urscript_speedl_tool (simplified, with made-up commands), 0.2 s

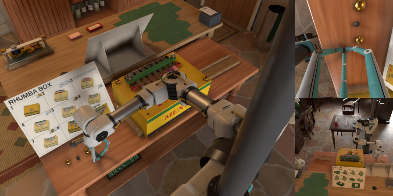R -219 985 504, -1 100 0, 0 0 100, 10, tips 0 -11 198, 10 6 199, -10 6 199. Base. Camera 1759, 0 76 66, 100 0 0

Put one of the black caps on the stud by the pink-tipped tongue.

speedl(in_tool([0.000, 0.000, 0.000, 0.00, 0.00, 0.00]), a=5)
rq_move(255)
set_thumb([0.000, 0.000, 0.000])
set_index([0.000, 0.000, 0.000])
set_middle([0.000, 0.000, 0.000])
set_base([0.000, 0.000, 0.00])
